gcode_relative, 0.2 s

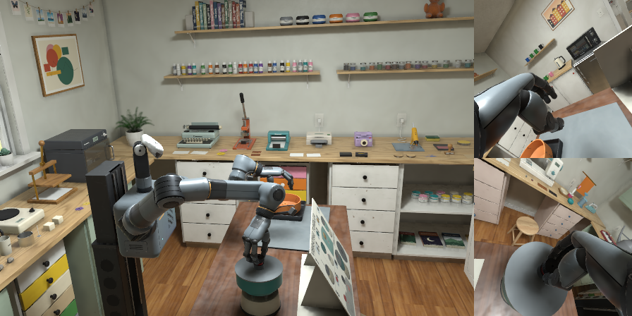R 550 -291 193, 0 1 -100, -56 -83 0, 27, tips 17 23 124, 25 66 125, 6 67 124, -14 43 56. L 619 184 244, 44 10 -89, -87 -20 -45, 44, tips 16 -17 123, 26 -77 125, 6 -77 125, -15 -77 121. Base. Camera 689 -1487 943, -15 94 -31, 99 15 -5

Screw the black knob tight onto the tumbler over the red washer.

T1 G91 G1 X0.0 Y0.1 Z0.1 A0.5 B-0.3 C2.9 S13.8
T1 M100 (thumb) -1.1 -12.3 2.9
T1 M100 (index) 0.9 8.3 2.3
T1 M100 (middle) 0.0 4.7 1.8
T2 G91 G1 X0.0 Y0.0 Z0.0 A0.0 B0.0 C0.0 S43.9
